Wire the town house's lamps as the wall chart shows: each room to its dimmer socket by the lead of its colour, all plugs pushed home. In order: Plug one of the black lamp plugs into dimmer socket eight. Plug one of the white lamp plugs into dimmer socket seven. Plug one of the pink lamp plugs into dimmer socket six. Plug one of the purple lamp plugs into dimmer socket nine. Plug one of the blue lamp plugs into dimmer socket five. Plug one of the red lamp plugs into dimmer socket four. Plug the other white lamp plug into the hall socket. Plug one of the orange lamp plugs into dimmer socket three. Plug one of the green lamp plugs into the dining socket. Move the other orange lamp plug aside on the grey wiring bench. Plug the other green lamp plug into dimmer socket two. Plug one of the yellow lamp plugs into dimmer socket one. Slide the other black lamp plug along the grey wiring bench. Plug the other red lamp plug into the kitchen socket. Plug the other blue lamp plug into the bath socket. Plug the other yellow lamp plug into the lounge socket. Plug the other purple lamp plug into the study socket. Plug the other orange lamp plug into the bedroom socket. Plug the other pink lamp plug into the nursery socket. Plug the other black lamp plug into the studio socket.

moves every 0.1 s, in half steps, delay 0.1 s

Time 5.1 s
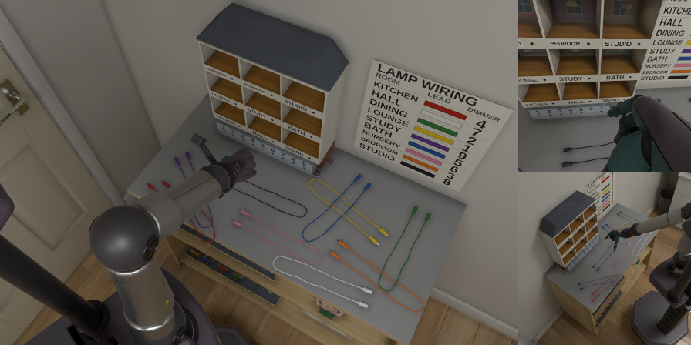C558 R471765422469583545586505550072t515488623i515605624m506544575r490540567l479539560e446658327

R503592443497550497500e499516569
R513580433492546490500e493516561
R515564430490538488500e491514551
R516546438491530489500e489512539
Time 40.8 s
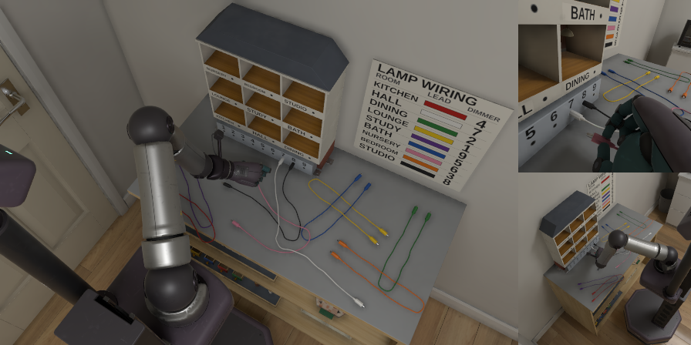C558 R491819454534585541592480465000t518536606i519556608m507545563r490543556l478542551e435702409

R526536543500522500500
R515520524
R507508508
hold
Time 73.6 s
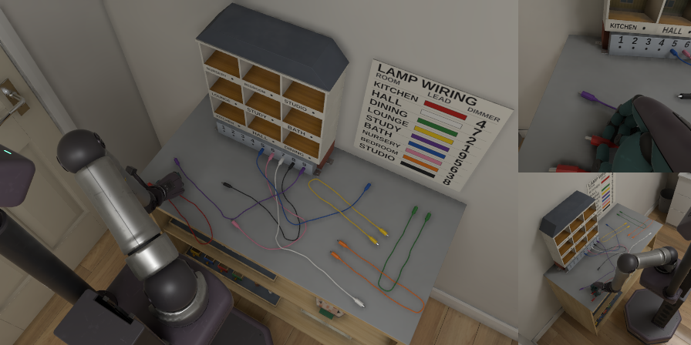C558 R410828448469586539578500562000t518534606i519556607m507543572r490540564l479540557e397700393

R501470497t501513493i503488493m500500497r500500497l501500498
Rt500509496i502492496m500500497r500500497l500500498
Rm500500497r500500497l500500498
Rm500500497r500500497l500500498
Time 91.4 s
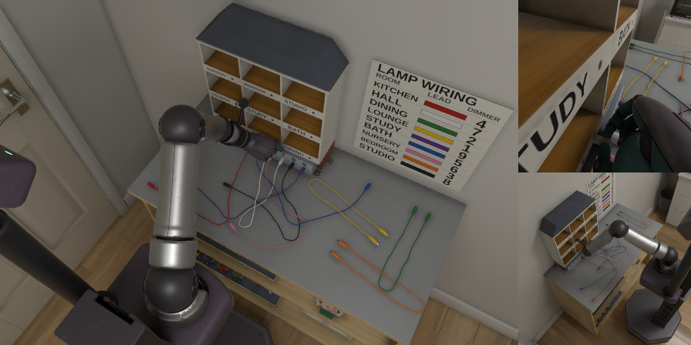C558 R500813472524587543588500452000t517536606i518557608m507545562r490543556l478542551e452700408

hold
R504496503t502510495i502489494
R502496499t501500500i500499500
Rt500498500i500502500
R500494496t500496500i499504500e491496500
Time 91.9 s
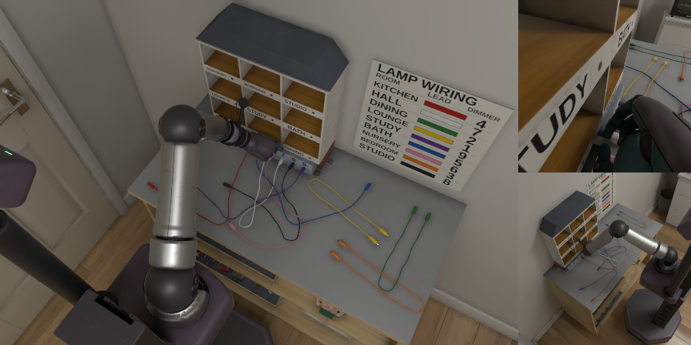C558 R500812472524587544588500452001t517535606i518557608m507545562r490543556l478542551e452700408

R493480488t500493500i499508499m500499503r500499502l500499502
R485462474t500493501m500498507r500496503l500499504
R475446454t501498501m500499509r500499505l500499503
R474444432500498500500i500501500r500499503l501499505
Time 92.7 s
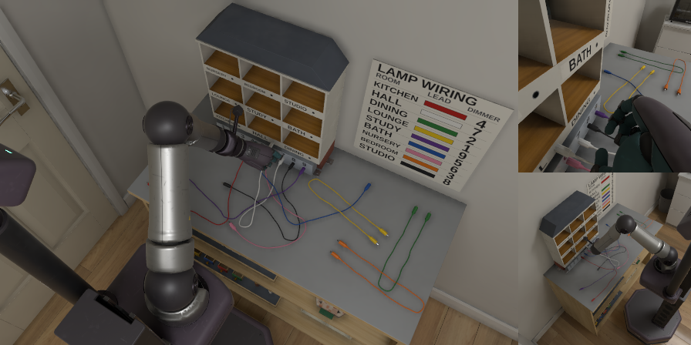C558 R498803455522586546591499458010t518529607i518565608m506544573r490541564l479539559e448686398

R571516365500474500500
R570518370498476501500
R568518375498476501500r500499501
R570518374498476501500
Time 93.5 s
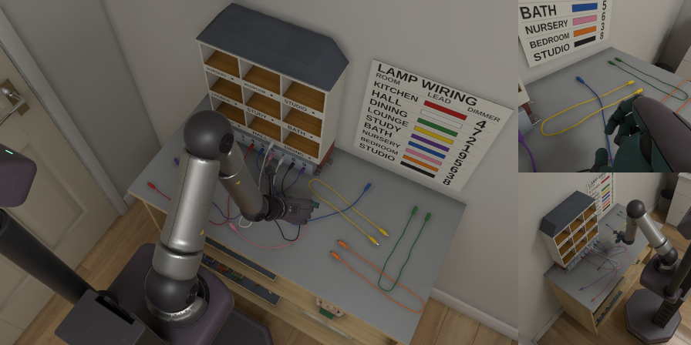C558 R524809409507587549599499488010t518529607i518565608m506543574r490540566l479539559e477680383

R577520362503470501500
R576520360501470502500
R576522364500468500500
R576532373500466500500
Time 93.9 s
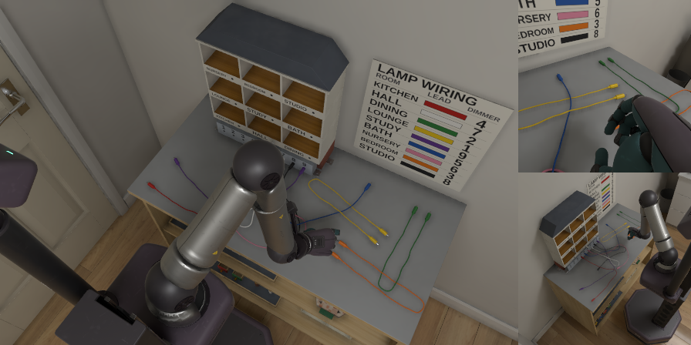C558 R535812389499587550600500502010t518529607i518565608m506543574r490540566l479539559e494682370

R566544397500464500500
R548558437500466500500
R527558474500472500500
R511540496500482500500
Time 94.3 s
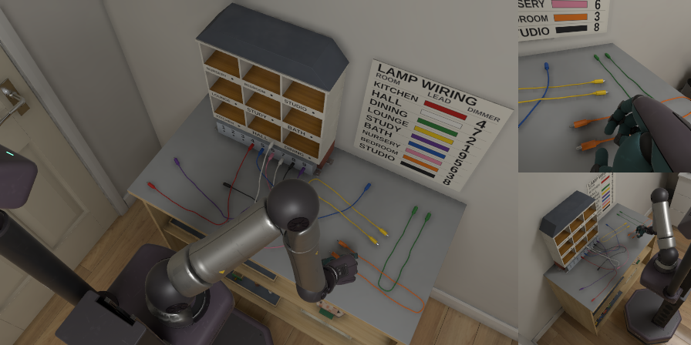C558 R546821373488587549597500524010t518529607i518565608m506543574r490540566l479539559e513693351

hold
hold
hold
hold
R498506513500494500500i500501500
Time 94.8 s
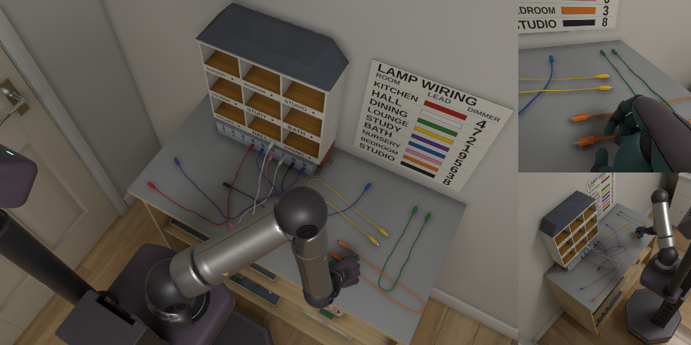C558 R546824374486587548596500527010t518529607i518565608m506543574r490540566l479539559e514695351

R498516526500486500500
R500526537500482500500e512530521
R500532537500482500500t500499500
R499534528
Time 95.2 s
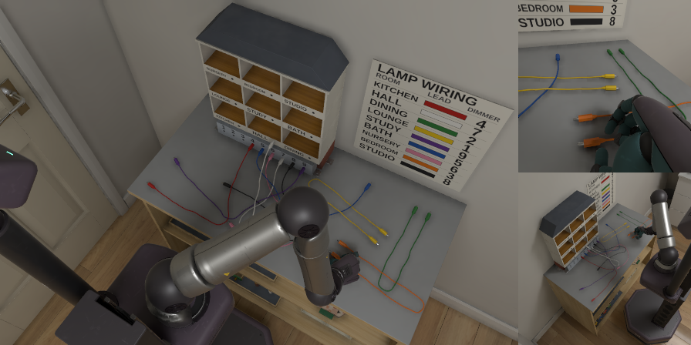C558 R546826377483587547594500533010t518529607i518565608m506544574r490540566l479539559e515697352

R499530514500494500500
R497520504
hold
hold
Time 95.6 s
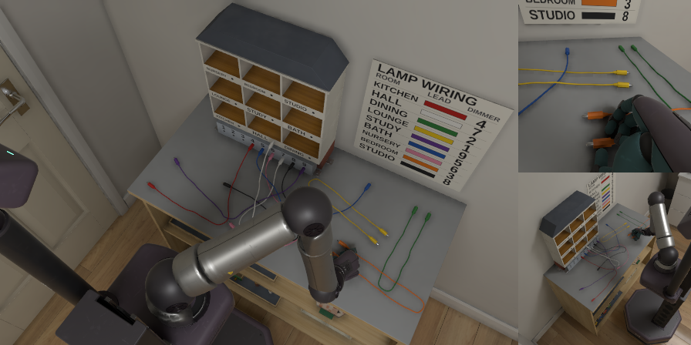C558 R546831381481587546592500538011t518529607i518565608m506544574r490540566l479539559e518703355

hold
Rt499505500i500495500
R499500498
R500498500i500495500
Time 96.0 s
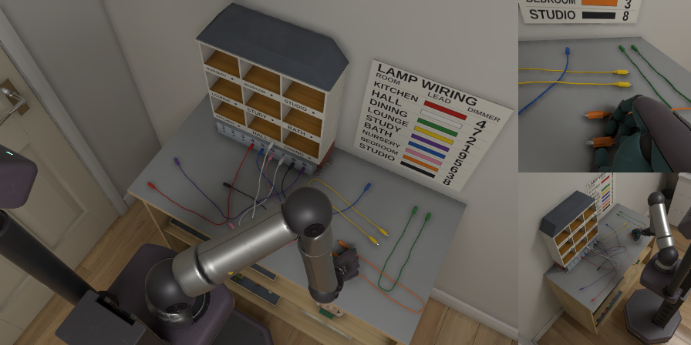C558 R546831381481587546592500538010t518529606i518565608m506544574r490540566l479539559e518703355

Rt500502500i501495500
Ri501495500
R497496499t500498500i500497500
R497484499t500504497i500495497m500500499r500500499l500500499
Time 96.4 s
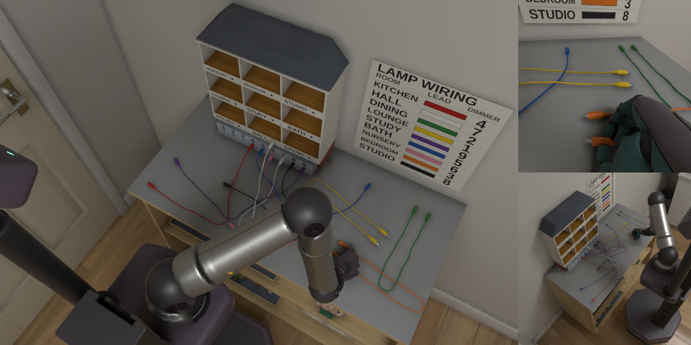C558 R547831381481587546592500538003t518533606i519559608m506544574r490540566l479539559e518703355

R497470499t501511495i502490494m500500497r500500497l500500497
R499460498t502514493i503487492l501500497
R497458499i502488494m500500497r500500497
R497470499t501509496i502492496m500500497r500500497l501501498
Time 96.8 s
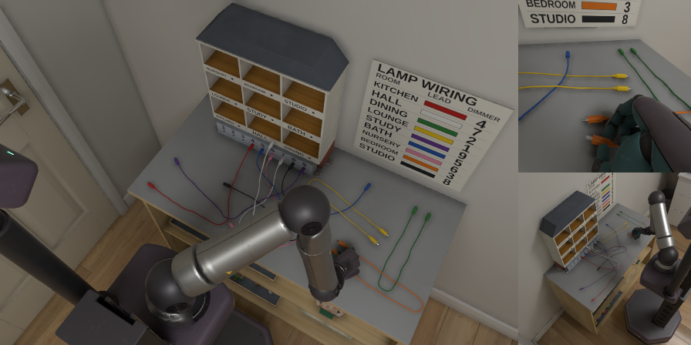C558 R547828381481587546593500538000t518535606i519556607m506544572r490540563l479539557e516699354

Rt500508496i501492496m500500497l501501498
R499494498500498500500m500500497r500500497l500500498
Rm500500497l500500498
Rm500500497r500501497l500500498
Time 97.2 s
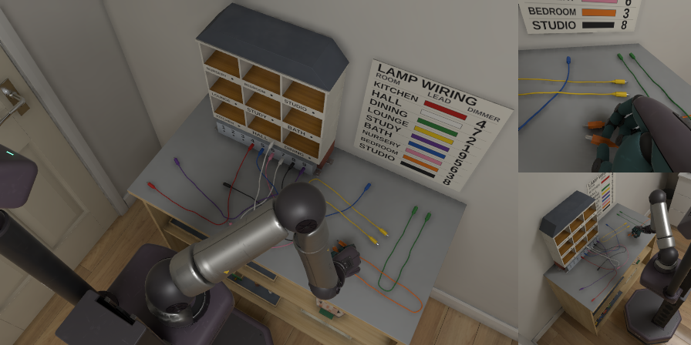C558 R546824381481587546592500538000t518535606i519556607m506544568r490540560l479540554e514696354

hold
R483494507502502499500m500501497l500501498
R455490522500504500500r499501499
R423484543500508500500
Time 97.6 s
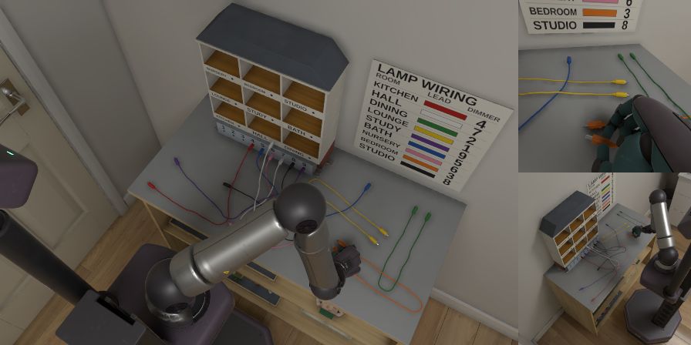C558 R546824381481586546592500538000t518535606i519556607m506544564r490541557l479541552e513695354

R398480559500514500500
R380480573502522499500r500501499l500501500
R367482582500530500500e426480607
R361484588500536500500e407484625
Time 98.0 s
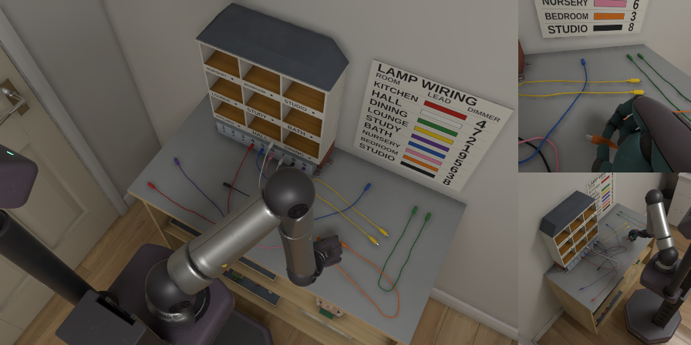C558 R529821392485586549596500530000t518535606i519556607m506545563r490542556l478542551e505691366

R359484592499540498500t501510495i502490495r500501499
R357484593499542498500t501512493i502489493
R356484591500544500500t501514492i502487492
R360486593500544500500t502516490i501485490
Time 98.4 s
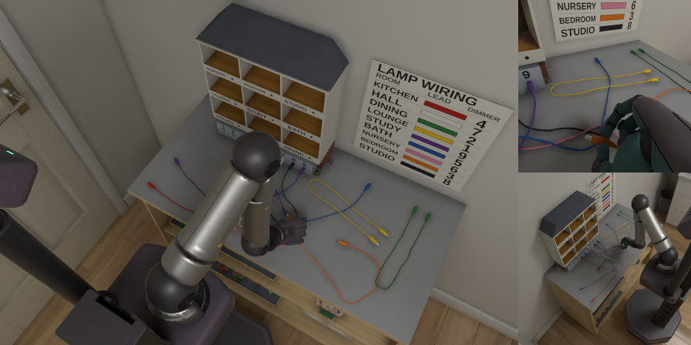C558 R509818406495586550599499511001t518535606i521556608m506545563r490543556l478542551e490689382

R364488600499544498500t502518489i501484489
R373492614499540494500t503518488i503483488
R385496627498538492500
R401500639498534488500e413540553
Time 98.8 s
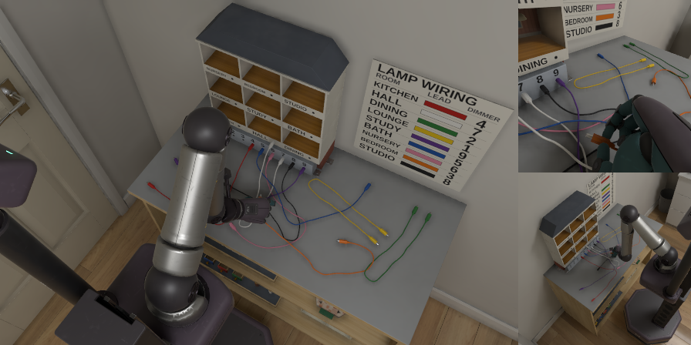C558 R485816425511586549599497484000t518536606i519556607m506545563r490543556l478542551e460688398

R416504649496530484500
R427508653493528483500t501516491i503485490
R434510653493528483500t501512494i503489493m500501499l500500499
R448518645494528485500t500507497i501493496
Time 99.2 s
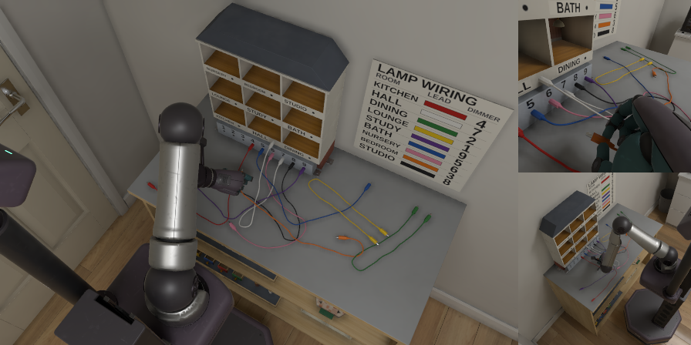C558 R472817451527586544594487467000t519536606i519556607m506545563r490543556l478542551e450699408

R470528631495526487500t501508495i502492495
R495538610497524490500t501511494i502490494
R513542586500522496500t501513493i502488493
R520536557501516497500t501515491i503487491l501500501
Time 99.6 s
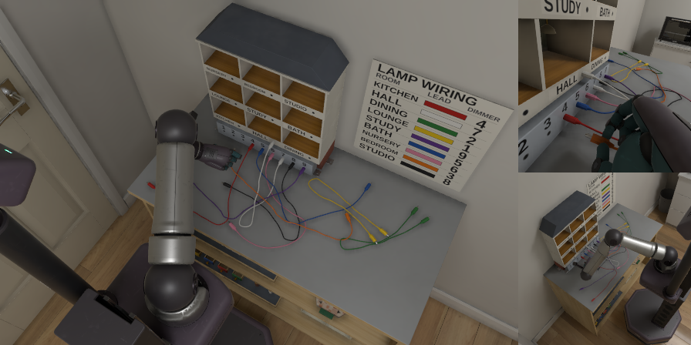C558 R467821470538585536587480456000t519535606i519556607m506546562r490543555l478542550e445714415

R515520531t502516490i503485489
Rt502516491i502485490
Rt502511494i502489493l500500499
R502498499t501507496i502493496
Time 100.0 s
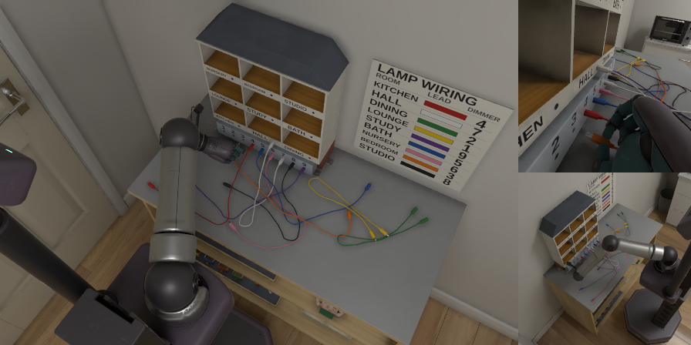C558 R469826477542585533584479449000t518535606i519556607m506546562r490543556l478542551e445724418

hold
Rl500500501
hold
hold
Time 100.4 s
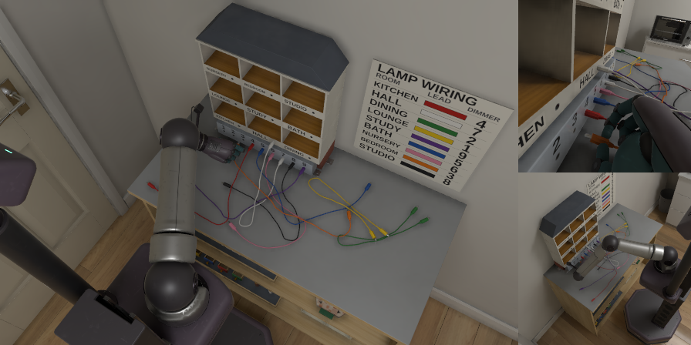C558 R470826478542585533584479450001t519535606i520556608m506546562r490543555l478542550e445724418

hold
hold
hold
hold
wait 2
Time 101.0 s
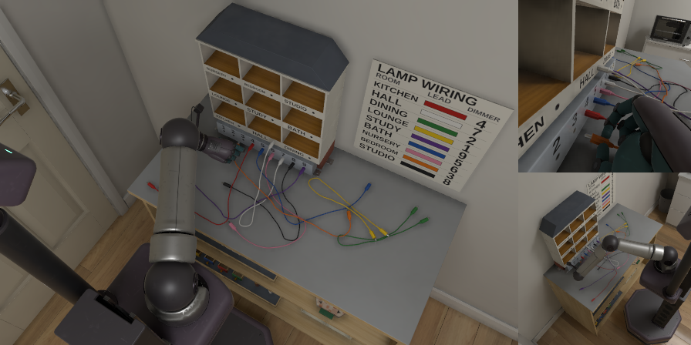C558 R470826478542585534584479450001t519535606i520556608m506546562r490543556l478542551e445724418

R507502505500506500500
R515506510501512502500
R517506514501514502500
R517504514500510500500
R511500512500506500500
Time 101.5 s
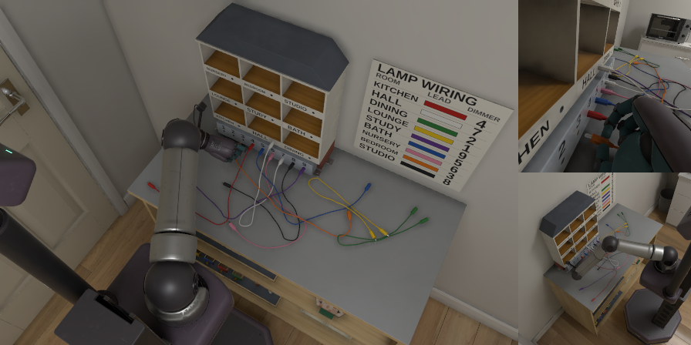C558 R471827479543585532581479445001t519535606i520556608m506546562r490543556l478542551e445727418

R509500509
R506500506
R504498503
hold
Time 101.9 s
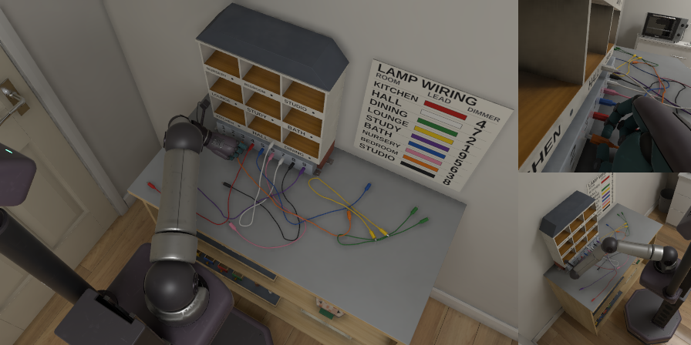C558 R473827481544585530580479443001t518535606i520556608m506546562r490543556l478542551e446730419

Rt501509496i500491494m500500501
Rt502511495i501489493l501500500
Rt503513494i502488492
Rt503515492i503486491
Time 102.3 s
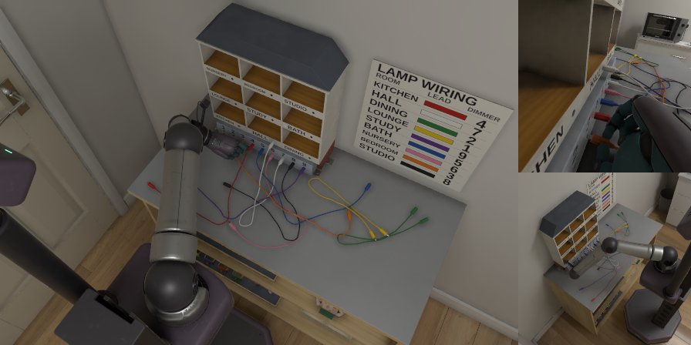C558 R473827482544585530580479444001t518535606i519556607m506546563r490543556l478542551e446730419

Rt503517491i504485490
R501494497t503519489i504483488
R501488497
R499484498
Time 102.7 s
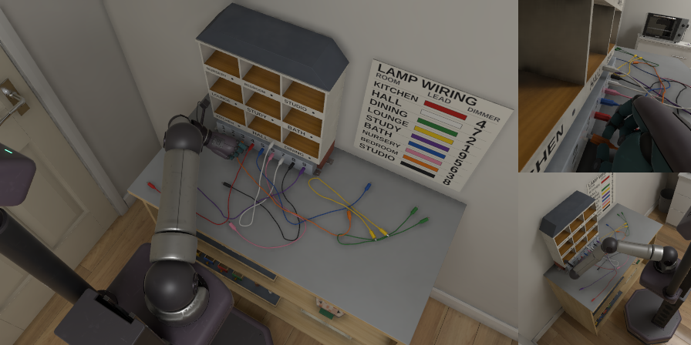C558 R473827482544585530580479444001t518535606i519555607m506546563r490543556l478542551e446730419

hold
R503490501
R505494504
R508494507
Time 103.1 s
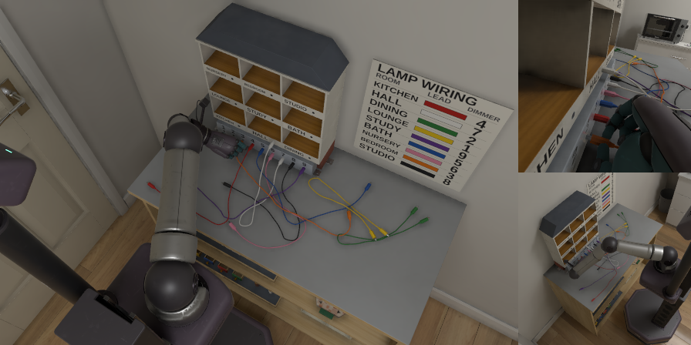C558 R472826482543585530580479444001t518535606i519556608m506546563r490543556l478542551e446729419

R510494510
R511494512
R512494514
R511494512
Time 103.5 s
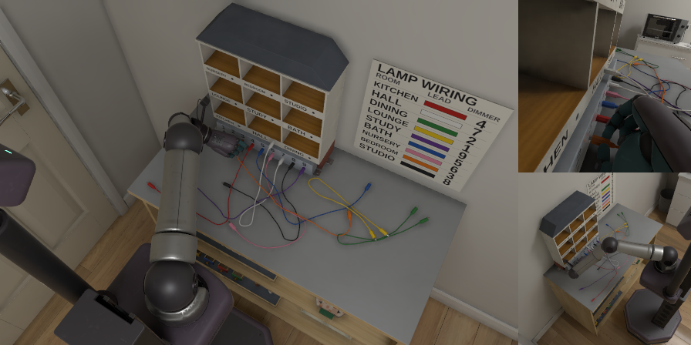C558 R473826483543585530580479444001t517535606i519556608m506546563r490543556l478542551e446730419

hold
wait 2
R504496503t503510495i502491494
R503496501t501500500i500499500
R502496499t500498500i500502500
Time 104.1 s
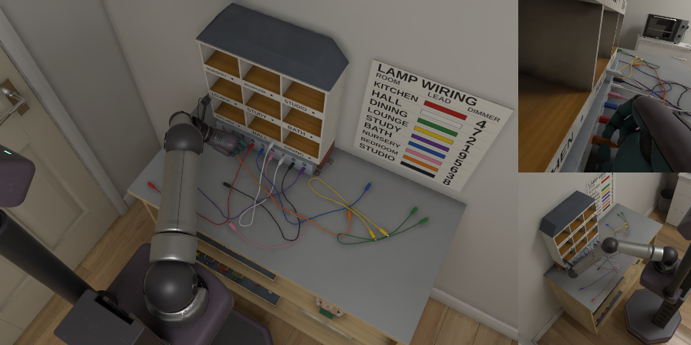C558 R474826484544585530580479444001t517535606i519556608m506546563r490543556l478542551e446730419

R501494497t500496500i499504500
R496484489t500493501i499509500m500499503r500499502l500499501
R490468478t500493501i499507500m500499505r500496504l501497503
R480454463t501498500m500500506r500499505l500499504
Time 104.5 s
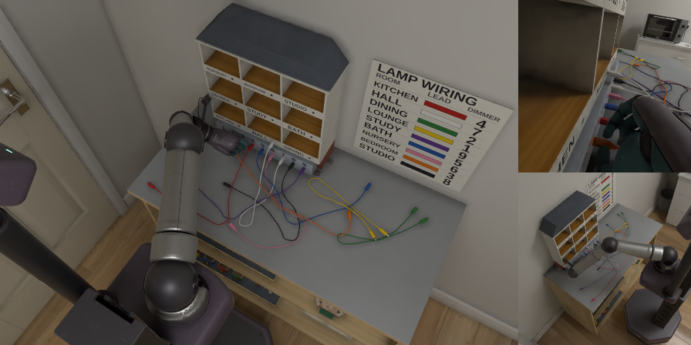C558 R474825484544585530580479443007t517531606i518561608m506545564r490543556l478542551e446729419

R474450453t501501500m500500506r500499503l500499503
R471454447m500499505r500501505l501499505
R473460451m500499504
R481474465t500501500i500499500m500499503l501500504
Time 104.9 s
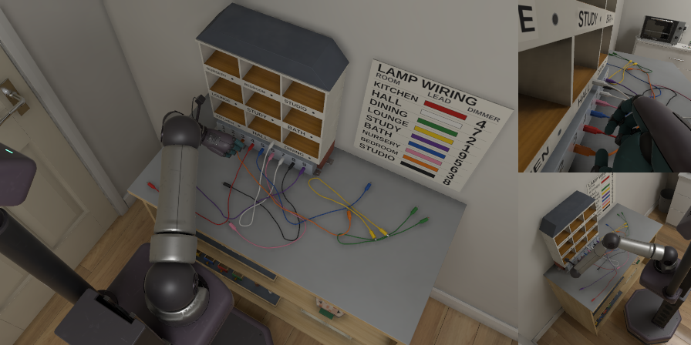C558 R469817476544585531580479444011t518529607i517565608m506544572r490541563l479539557e446717416

Rr500500502
Rm500500501l500500501
Rr500499501
Rr500499501
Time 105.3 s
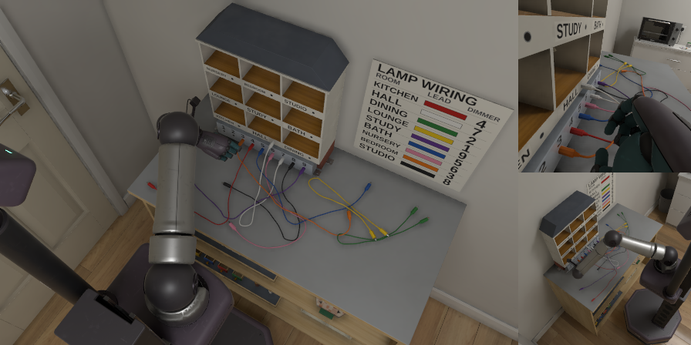C558 R467814473544585530580479443009t518529607i517564608m506543574r490541565l479539560e446715415

hold
R515498490t500505500i501495500
R538498477501502502500
R572498460504504503500i501495500
R605498442504506503500i500495500e555460479
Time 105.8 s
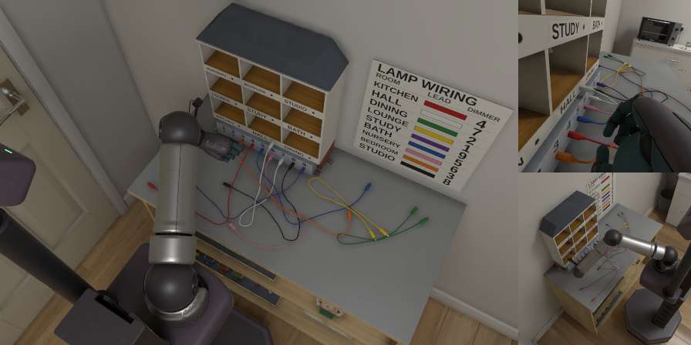C558 R471814471544585530579479443003t518534607i518560608m506543574r490540566l479539560e447714415

R628498429505508504500t500501500i500495500e565454473
R640498423503508505500t500502500i500494500
R644498421503508505500t500503500i501494500
R644498418503508505500i501496499
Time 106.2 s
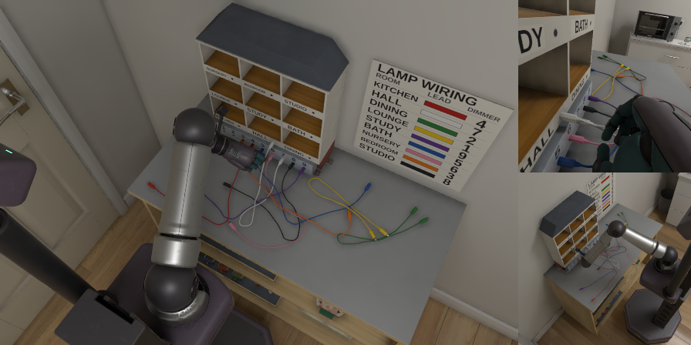C558 R491814460543585531578483439000t518536607i519554609m506543574r490540566l479539560e457706410

R643498416503508505500t500503500
R642498414503508505500t500504499i501496498
R641500413505508504500t500505500
R641498413505508504500t500505500
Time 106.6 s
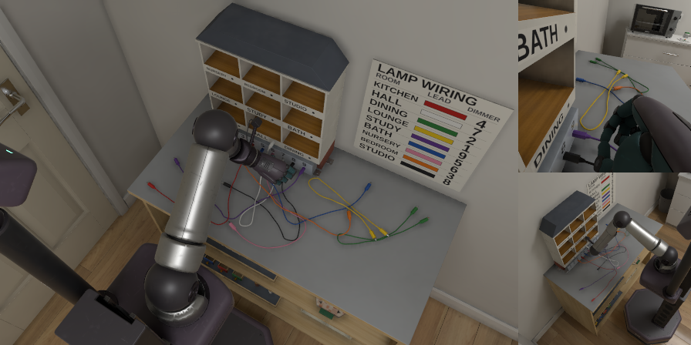C558 R518814445542586530575487435000t517539607i520550608m506543574r490540566l479539560e473699402

R641500413506508506500t500505499i500497499
R641498413505508504500t501503498i500498499m500500499r500500499
R641498413505508504500t501503497i500497498m500500498r500500498l500500498
R641498413505508504500t501504497m500500497r500500497
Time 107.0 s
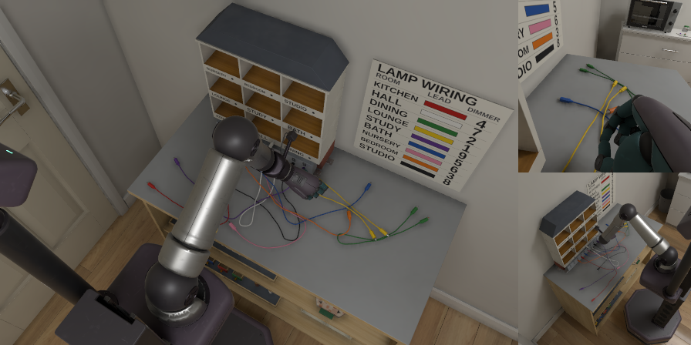C558 R539815433541586531573490432000t517540608i520551609m506543574r490540566l479539560e482697396

R643498416505508504500t501505497i501496497m500500497r500500497l501500497
R645498420505508504500i501496497m500500497r500500497
R647498428505508504500m500500497r500500497l501501497
R650500433505508504500m500500497r500500497
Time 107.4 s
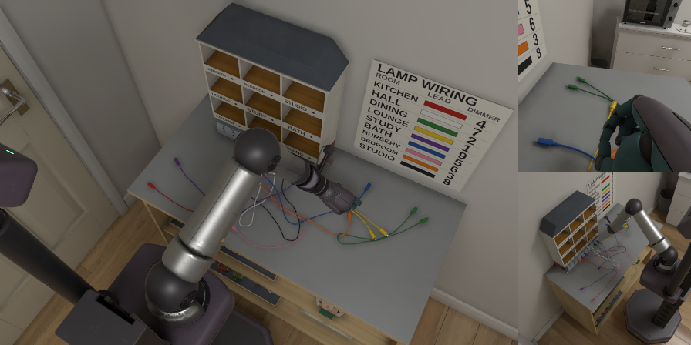C558 R563815420540586531570494428000t517540607i520551608m506544570r490540562l479539556e493697388

R651500439505508504500m500500497r500500497l500500498
R653498443505508504500m500500497r500501498l500501498
R651502446505508504500
R645512452504510503500m500501498r499501499l500501499
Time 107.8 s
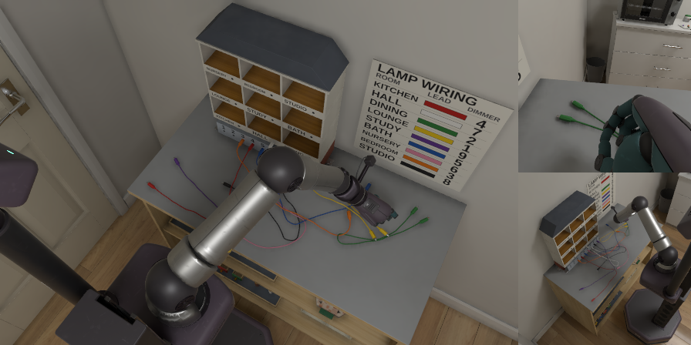C558 R589815410539587531566498425000t517540607i520551608m506544566r490541559l479540553e505702379

R620528466504510503500r499501499l500501499
R584548486503512501500
R544550501503510501500r500501499
R516536505
